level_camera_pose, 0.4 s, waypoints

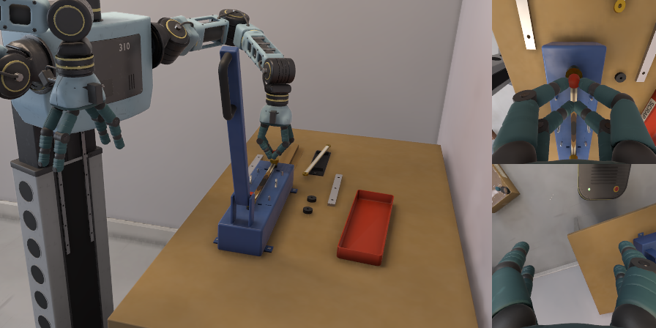R -269 336 854, 0 100 0, 57 0 82, 112, tips 19 -66 131, 19 66 131, -19 66 131, -19 -66 131. L 91 521 1348, -2 100 -6, 97 0 -26, 9, tips 19 13 130, 19 -13 131, -19 -5 131, -19 5 131. Base. Camera 640, 1 38 92, 100 -3 0
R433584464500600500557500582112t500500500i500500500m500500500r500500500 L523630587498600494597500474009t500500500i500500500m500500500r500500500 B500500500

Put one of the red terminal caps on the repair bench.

L525626587498600494597500474000t500491497i500516493m500517491r500483491
